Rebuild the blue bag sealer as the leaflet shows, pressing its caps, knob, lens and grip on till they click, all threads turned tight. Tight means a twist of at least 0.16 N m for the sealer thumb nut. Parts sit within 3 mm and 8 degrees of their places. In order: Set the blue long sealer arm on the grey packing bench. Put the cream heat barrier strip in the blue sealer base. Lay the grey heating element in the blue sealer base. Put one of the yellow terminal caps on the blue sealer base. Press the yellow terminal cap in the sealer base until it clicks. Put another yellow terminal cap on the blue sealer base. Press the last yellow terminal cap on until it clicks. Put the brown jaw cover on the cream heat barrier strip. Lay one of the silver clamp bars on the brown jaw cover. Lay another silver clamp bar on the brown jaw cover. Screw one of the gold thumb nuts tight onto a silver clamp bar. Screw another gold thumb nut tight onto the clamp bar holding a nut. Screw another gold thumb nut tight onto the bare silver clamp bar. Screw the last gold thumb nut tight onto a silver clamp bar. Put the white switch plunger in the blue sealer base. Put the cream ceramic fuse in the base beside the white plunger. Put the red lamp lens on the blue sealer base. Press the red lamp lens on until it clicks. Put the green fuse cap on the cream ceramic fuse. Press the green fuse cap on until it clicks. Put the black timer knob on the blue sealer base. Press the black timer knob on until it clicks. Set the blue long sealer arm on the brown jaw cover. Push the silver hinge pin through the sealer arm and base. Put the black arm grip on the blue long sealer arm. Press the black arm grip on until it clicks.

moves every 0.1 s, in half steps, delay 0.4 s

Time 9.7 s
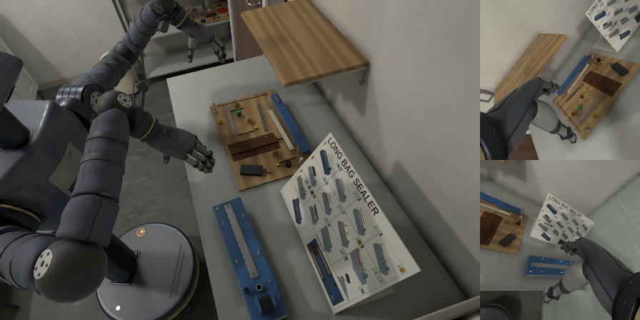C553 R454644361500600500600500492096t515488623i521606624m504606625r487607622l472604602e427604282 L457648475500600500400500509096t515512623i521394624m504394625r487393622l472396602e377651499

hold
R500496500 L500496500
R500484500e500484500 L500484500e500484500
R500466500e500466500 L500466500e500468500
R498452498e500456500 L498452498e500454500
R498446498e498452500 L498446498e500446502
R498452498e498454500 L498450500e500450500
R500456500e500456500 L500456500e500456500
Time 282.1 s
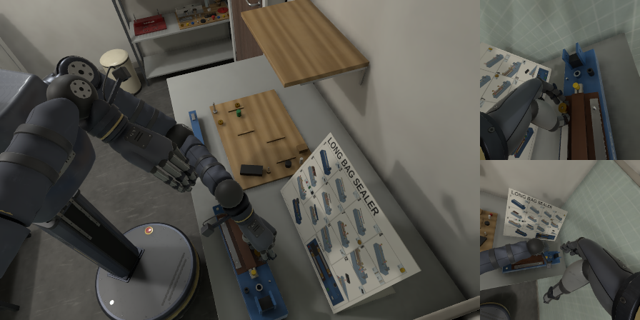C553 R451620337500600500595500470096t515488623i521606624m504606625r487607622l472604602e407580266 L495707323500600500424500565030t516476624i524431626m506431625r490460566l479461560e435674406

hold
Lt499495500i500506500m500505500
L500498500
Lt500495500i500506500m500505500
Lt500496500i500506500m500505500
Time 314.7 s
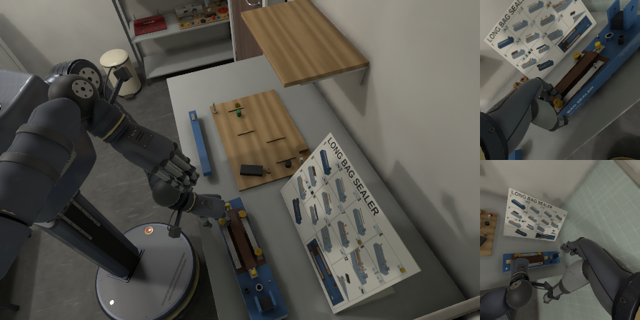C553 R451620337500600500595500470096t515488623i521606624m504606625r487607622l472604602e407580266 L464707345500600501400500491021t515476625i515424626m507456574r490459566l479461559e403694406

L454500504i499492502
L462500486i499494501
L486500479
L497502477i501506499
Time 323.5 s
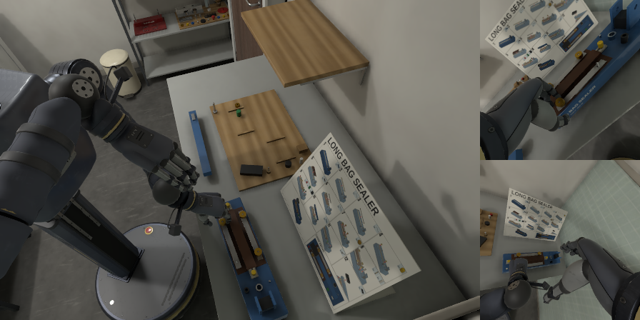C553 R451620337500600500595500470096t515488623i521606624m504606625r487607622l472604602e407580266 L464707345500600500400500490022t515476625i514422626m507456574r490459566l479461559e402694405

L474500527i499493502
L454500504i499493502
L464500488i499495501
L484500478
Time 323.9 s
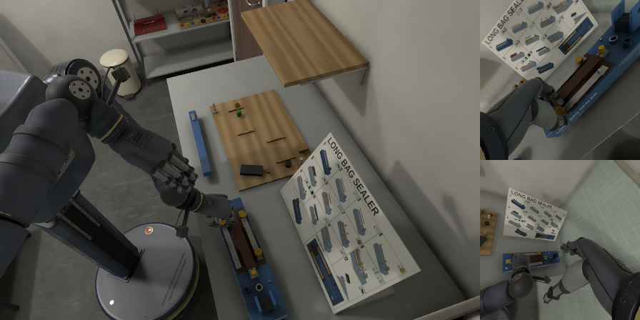C553 R451620337500600500595500470096t515488623i521606624m504606625r487607622l472604602e407580266 L470707348500600500400500491014t515476625i516439623m507456574r490459566l479461559e405693408

L495502476i501506499
L497502475i502510499
L496500472i503513498
L499500475i503516498
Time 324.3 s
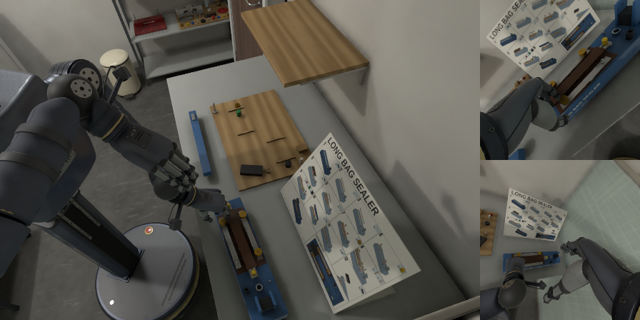C553 R451620337500600500595500470096t515488623i521606624m504606625r487607622l472604602e407580266 L463707349500600500400500490021t515475625i513423626m507456574r490459566l479461559e401694409

L519500486i503517498
L540500504i502515498
L535498528i501509498
L509500543i499497501
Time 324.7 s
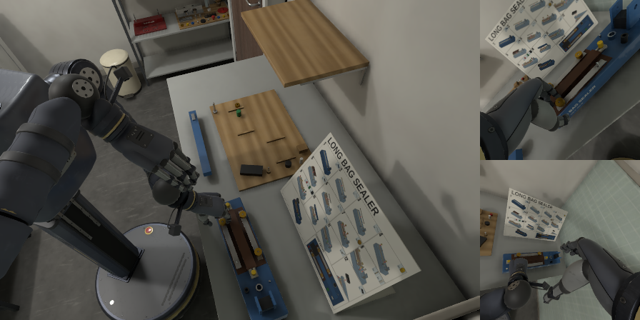C553 R451620337500600500595500470096t515488623i521606624m504606625r487607622l472604602e407580266 L464707345500600500400500490022t515476625i514422626m507456574r490459566l479461559e402694406

L474500527i498493502
L452500504i499493501
L462502486i499495500
L484500478e502498490
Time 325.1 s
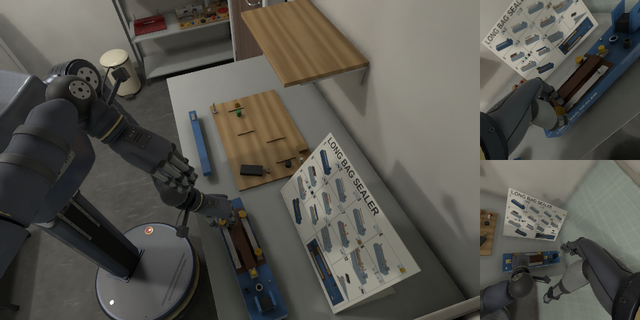C553 R451620337500600500595500470096t515488623i521606624m504606625r487607622l472604602e407580266 L470707348500600500400500491014t515476625i517439624m507456574r490459566l479461559e404693408

L495500474i501506500
L497502475i502510499
L495502474i503513499
L497500475i503516498
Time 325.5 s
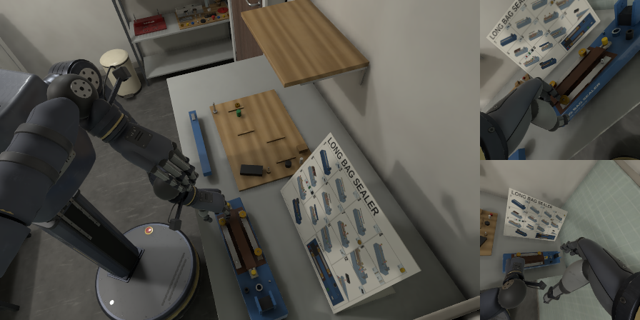C553 R450620337500600500595500470096t515488623i521606624m504606625r487607622l472604602e407580266 L463707349500600500400500490021t515476625i513423626m507456574r490459566l479461559e401694409

L519500486i503517498
L543500501i502516498
L538498506i501509498
L516500503i499497501
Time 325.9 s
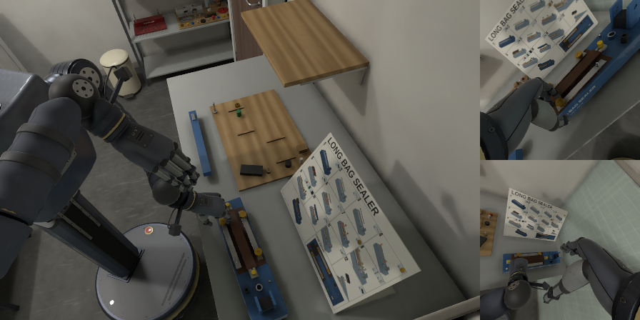C553 R451620337500600500595500470096t515488623i521606624m504606625r487607622l472604602e407580266 L464707346500600500400500490022t515476625i514421626m507456574r490459566l479461559e402694407

Li498493502
Li499493502
Li499493501
Li499493501
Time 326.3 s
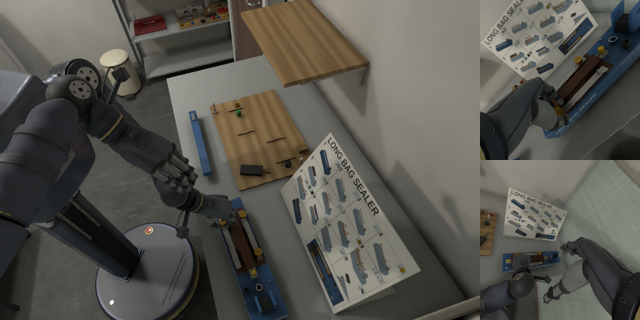C553 R450620337500600500595500470096t515488623i521606624m504606625r487607622l472604602e407580266 L470707345500600500400500491013t515476625i517439624m507456574r490459566l479461559e406692405

Li499493501
Li499494500
L501502504
L499502522
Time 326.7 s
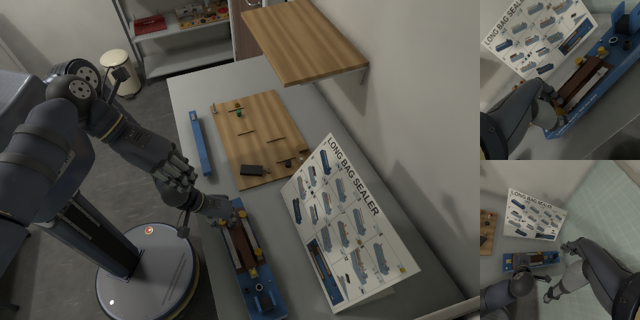C553 R450620337500600500595500470096t515488623i521606624m504606625r487607622l472604602e407580266 L470707344500600500400500491016t515475625i516433625m507456574r490459566l479461559e406692405

L494502540
L473502529i499500500
L456502507
L464502488i500502500
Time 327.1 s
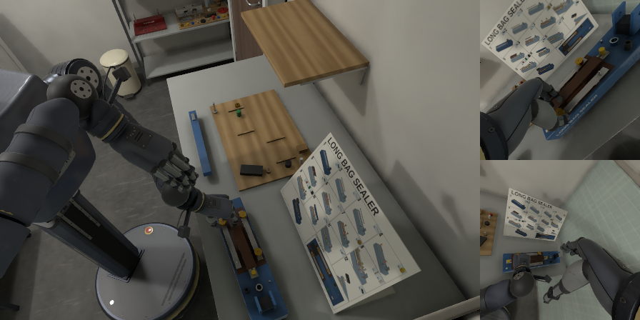C553 R451620337500600500595500470096t515488623i521606624m504606625r487607622l472604602e407580266 L470707345500600500400500491019t515475625i515428625m507456574r490459566l479461559e405693406

L484500480i501503500
L497500477i501506500
L499500475i502509500
L497500475i502512499
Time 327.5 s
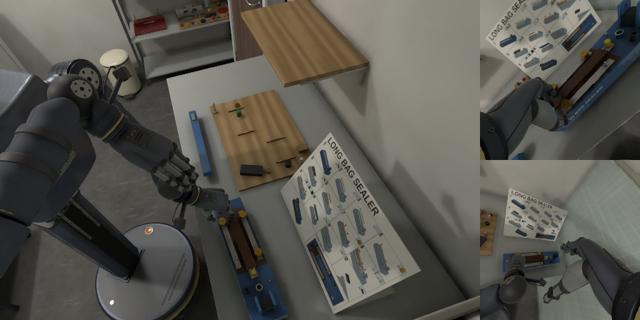C553 R451620337500600500595500470096t515488623i521606624m504606625r487607622l472604602e407580266 L464707350500600500400500491020t515476625i514426625m507456574r490459566l479461559e401694409

L497500475i503513499
L520500482i503515498
L541500501i502515498
L533498528i501508498e520494521
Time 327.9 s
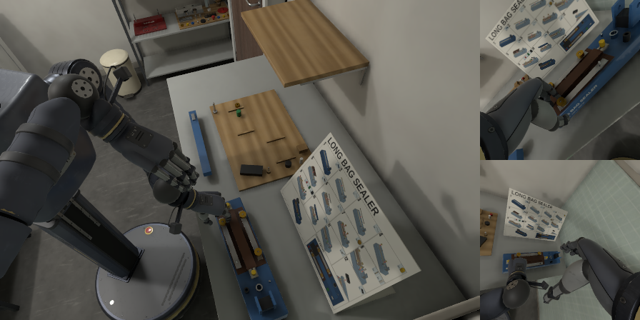C553 R451620337500600500595500470096t515488623i521606624m504606625r487607622l472604602e407580266 L464707347500600500401500490022t515476625i513422626m507456574r490459566l479461559e402694406

L507500542i499497501
L474500527i499493501
L454500504i499493501
L462500486i499496500
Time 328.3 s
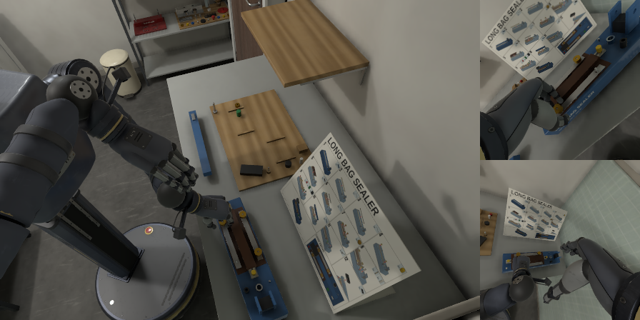C553 R450620337500600500595500470096t515488623i521606624m504606625r487607622l472604602e407580266 L469707345500600500400500491014t515476625i516437625m507456574r490459566l479461559e405693406

L484500480
L497502477
L497502475i502509500
L495500474i502511500
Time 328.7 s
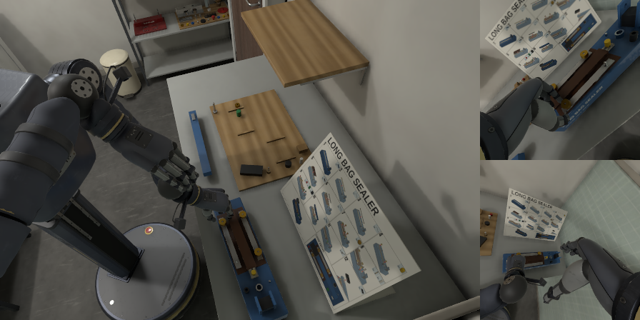C553 R451620337500600500595500470096t515488623i521606624m504606625r487607622l472604602e407580266 L464707350500600500400500491020t515476625i515426626m507456574r490459566l479461559e401694409

L497498475i503513499
L521500480i503515498
L541502499i502515498
L533500526i501508498
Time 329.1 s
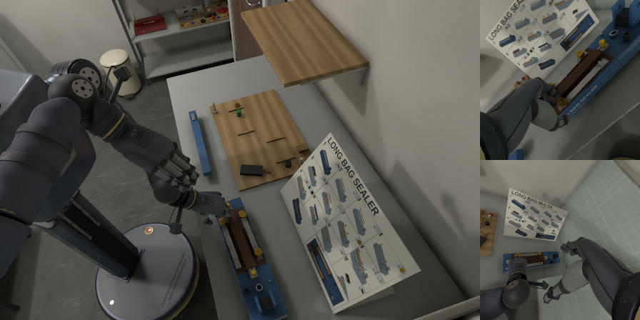C553 R451620338500600500595500470096t515488623i521606624m504606625r487607622l472604602e407580266 L464707347500600500401500490022t515476625i513422626m507456574r490459566l479461559e402694407

L507498542i499498500
L473498529i499493501e485508530
L454500506
L464500486i499496501
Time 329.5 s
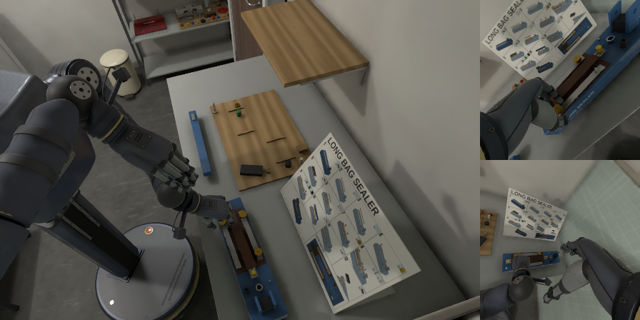C553 R451620336500600500595500470096t515488623i521606624m504606625r487607622l472604602e407580266 L469708345500600500400500491015t515476625i516436625m507456574r490459566l479461559e405693406

L486500479
L495502476i501507500
L497502477i502510499
L495500476i502512499
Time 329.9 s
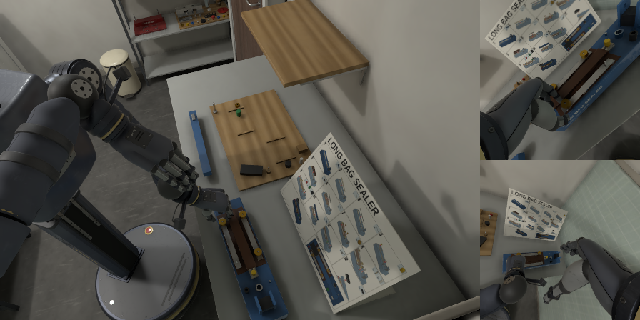C553 R451620337500600500595500470096t515488623i521606624m504606625r487607622l472604602e407580266 L464707350500600500400500491020t515476625i515426626m507456574r490459566l479461559e401694410

L498500473i503514498
L521500480i503516498
L541500499i503516497
L533498526i501510498
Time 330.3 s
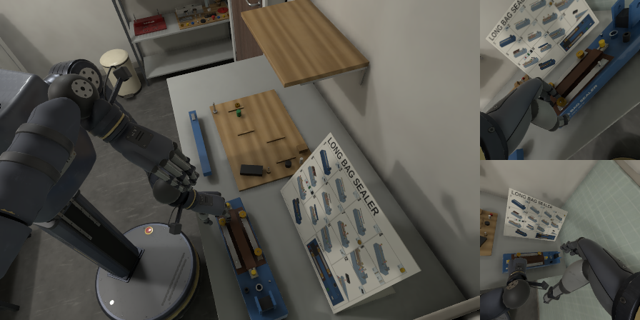C553 R451620338500600500595500470096t515488623i521606624m504606625r487607622l472604602e407580266 L464707347500600501401500490022t515476625i513422626m507456574r490459566l479461559e402694407

L507500542i499497501
L475500529i499493502
L454500506i499493501
L462500486i499496500
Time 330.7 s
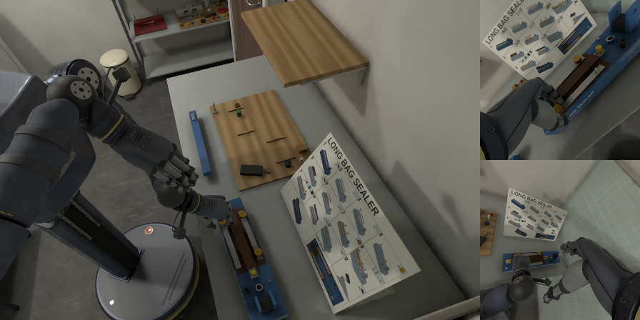C553 R450620336500600500595500470096t515488623i521606624m504606625r487607622l472604602e407580266 L469707345500600500400500491014t515476625i517438624m507456574r490459566l479461559e405693406

L484502478
L497502477
L499500477i502510499
L497500475i502512499
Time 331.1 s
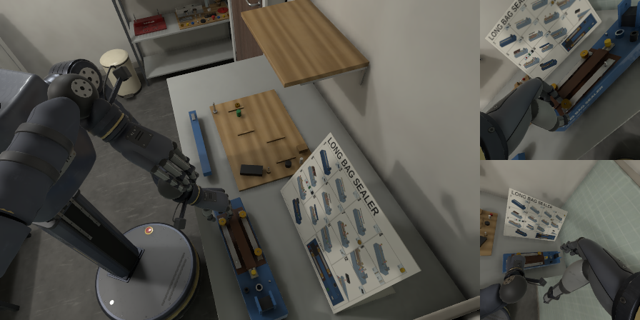C553 R451620337500600500595500470096t515488623i521606624m504606625r487607622l472604602e407580266 L464707350500600500400500491020t515476625i515426626m507456574r490459566l479461559e401694409

L498500473i503514499e511494486
L518500481i503516499
L542500503i502516498
L535498528i501510498
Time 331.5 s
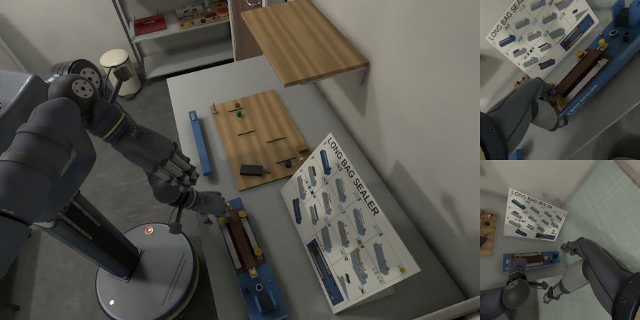C553 R451620338500600500595500470096t515488623i521606624m504606625r487607622l472604602e407580266 L464707347500600501401500490022t515476625i513422626m507456574r490459566l479461559e401694406

L507498542i499497500
L474500527i499493501
L454500504i499493501
L464500486i499495501
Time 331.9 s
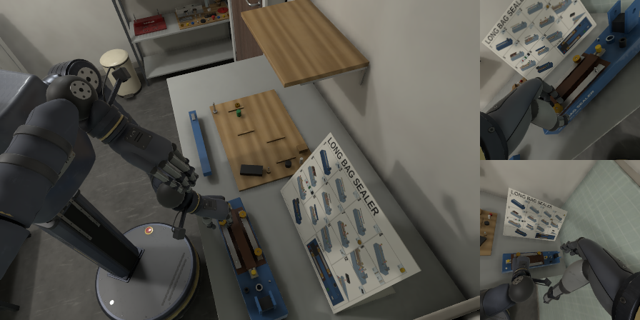C553 R450620336500600500595500470096t515488623i521606624m504606625r487607622l472604602e407580266 L469707345500600500400500491014t515476625i516438625m507456574r490459566l479461559e405693406

L486500479
L497502477i501506500
L497502477i502509499
L495500474i503512499
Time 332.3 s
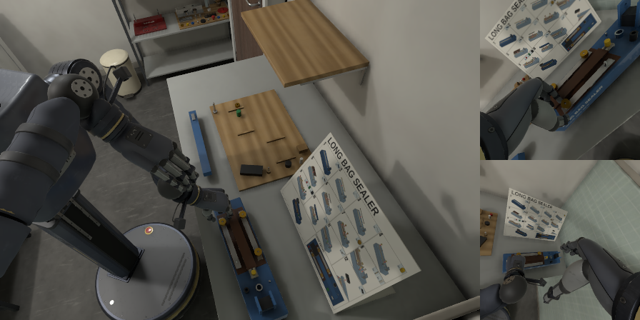C553 R451620337500600500595500470096t515488623i521606624m504606625r487607622l472604602e407580266 L464707350500600500400500491020t515476625i514426626m507456574r490459566l479461559e401694409

L500500473i503513498
L521500480i503516498
L541500499i502515497
L530492513
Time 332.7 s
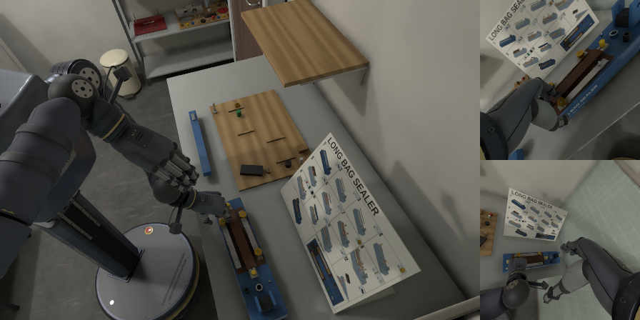C553 R451620338500600500595500470096t515488623i521606624m504606625r487607622l472604602e407580266 L464707347500600501401500490022t515476625i513422626m507456574r490459566l479461559e401694406

L506486520i499497501
L494478517i499493502
L494476511e509498508
L495484503
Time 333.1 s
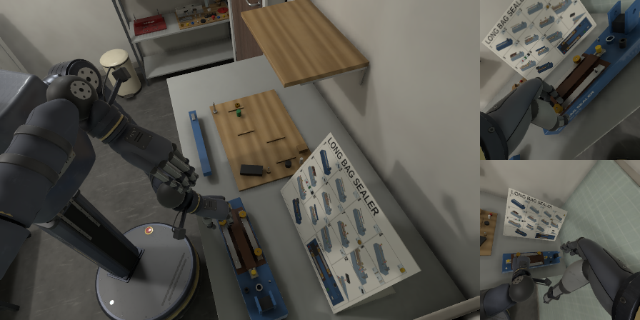C553 R450620336500600500595500470096t515488623i521606624m504606625r487607622l472604602e407580266 L469707345500600500400500491014t515476625i516437624m507456574r490459566l479461559e405693405

Li499499500
hold
hold
hold
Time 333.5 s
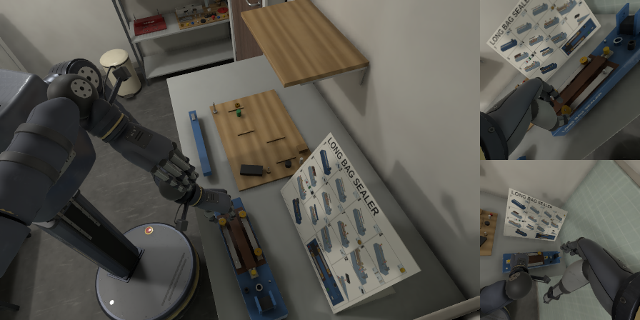C553 R451620337500600500595500470096t515488623i521606624m504606625r487607622l472604602e407580266 L469703348500600500400500491017t515475625i516432625m507456574r490459566l479461559e405693406

Lt500504501i500494501m499501504
Lt500515502i501484502m499498521
Lt500527500i504473500m498477541
Lt500530498i508472498m499446544
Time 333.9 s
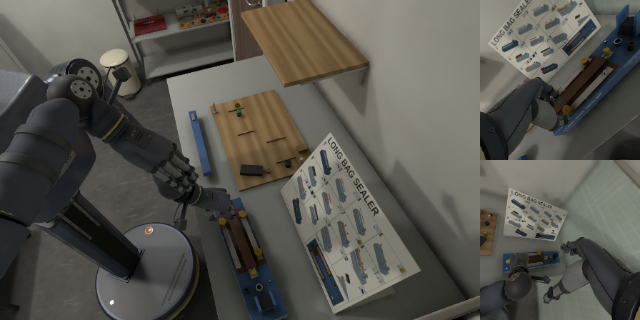C553 R451620337500600500595500470096t515488623i521606624m504606625r487607622l472604602e407580266 L468703348500600500400500491017t515475625i515431625m507456574r490459566l479461559e406692406

Lt500522497i506480497m500447527
Li505491498m502462507
Lm502483499
hold
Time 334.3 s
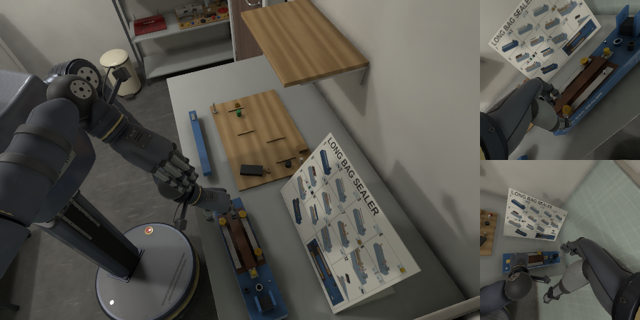C553 R451620337500600500595500470096t515488623i521606624m504606625r487607622l472604602e407580266 L468703348500600500400500491042t515490626i516414627m505452599r490459566l479461559e406692406

hold
Lt500491501i500505501m500506500
L498500500t500484501i500512501m500513500
Lt500485500i500513500m500513500
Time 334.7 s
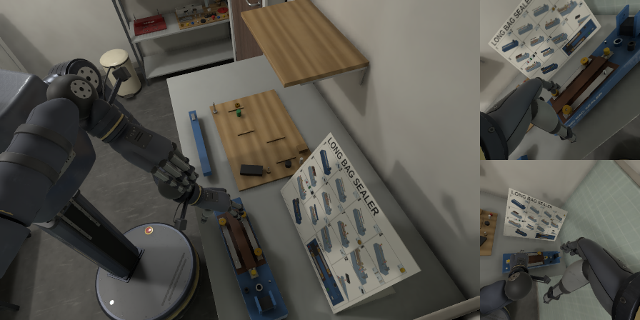C553 R451620337500600500595500470096t515488623i521606624m504606625r487607622l472604602e407580266 L468703348500600500400500491096t515512623i524395624m506395625r490459566l479461559e406692406

L498502500t500488500i500511500m500512500
Lt500486500i500511500m500512500
L500502500t500486500i500512500m500512500
Lt500488500i500511500m500512500
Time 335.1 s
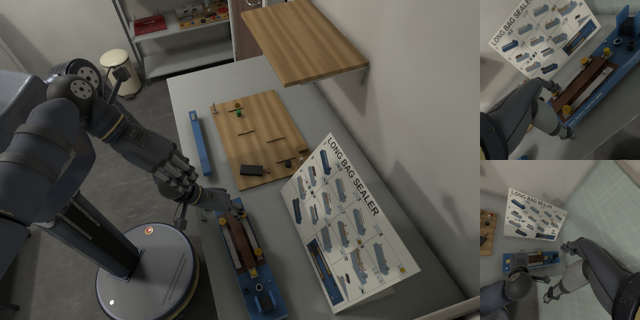C553 R451620337500600500595500470096t515488623i521606624m504606625r487607622l472604602e407580266 L468703348500600500400500491081t515500624i524404626m506403625r490459566l479461559e406693406

L500502500t500490500i500512500m500512500
L500502500t500502500i500501500m500501500
L500504502t501490498i499506499m500505499r500500499l500500499
L500504502t500499500i500504500m500503500r500500501l500500501
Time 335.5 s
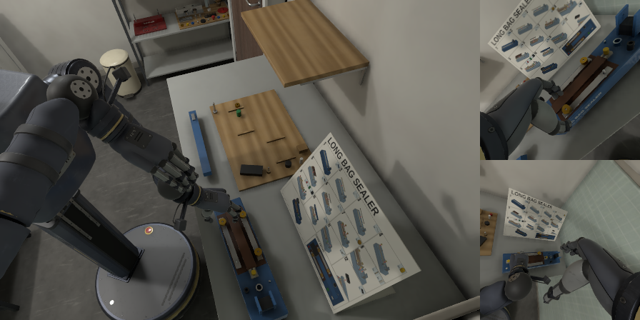C553 R451620337500600500595500470096t515488623i521606624m504606625r487607622l472604602e407580266 L468703348500600500400500491050t515483624i524419625m506418625r490459566l479461559e406693406

L500504500t500498500i500505500r500500501l500500501
L500506500t500498500
L500506500t502480495i499510498m500509497r500500498l500500498
L500508500t500500501i500501500m500502500r500500499l500500499
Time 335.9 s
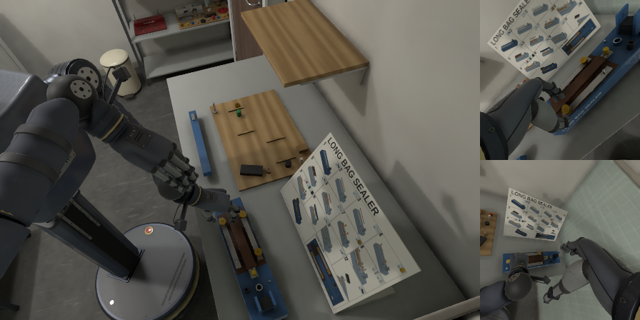C553 R451620337500600500595500470096t515488623i521606624m504606625r487607622l472604602e407580266 L468704348500600500400500491034t515476624i523427625m506426625r490459565l479461559e405693407

L500508500t500493499i500504499m500505499r500500499l500500499
L500510500t499511502i501495501m500497502r500500501l500500501
L500510500t499509501
L500510500t499511502
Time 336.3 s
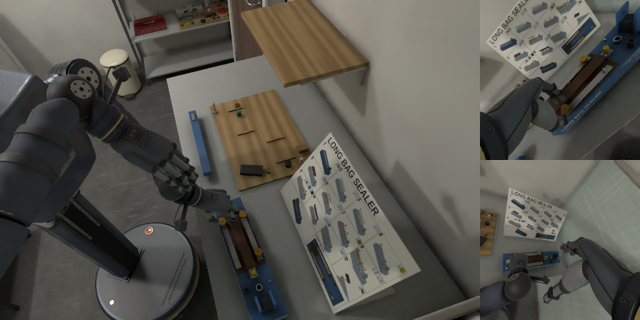C553 R451620337500600500595500470096t515488623i521606624m504606625r487607622l472604602e407580266 L468705348500600500400500491023t516470623i523433625m506431624r490459566l479461559e405693407

L500506500t499505501i500499500
Lt500500501
Lt500498500
hold
